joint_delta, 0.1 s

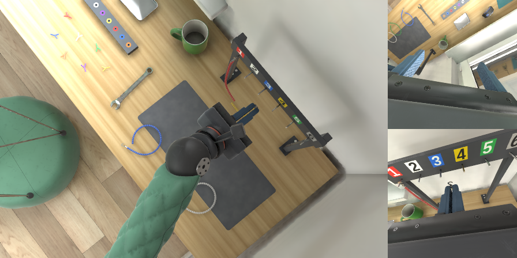R joints 88 24 -93 90 -128 33 42, 951 139 323, 61 61 -50, 70 -71 0, 3. L joints -15 129 26 106 128 -85 29, 663 440 589, 0 0 -100, 0 100 0, 110. Torso joints 737. Camera 836 -14 1200, -1 11 -99, 99 11 0

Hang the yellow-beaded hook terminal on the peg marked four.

R511501488473538479467501 L501500501498501498499500 T498
